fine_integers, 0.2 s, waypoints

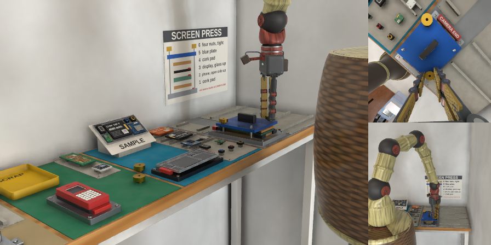R 467 -297 68, 0 0 -100, 68 -73 0, 26. Base. Camera -94 852 366, 60 -76 -25, -79 -61 -2
46690,-29652,6787,-29222,-11478,5,2583,0,0,0

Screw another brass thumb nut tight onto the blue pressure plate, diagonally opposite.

46555,-29547,6705,-31201,-3386,12,2029,-5,-4,0
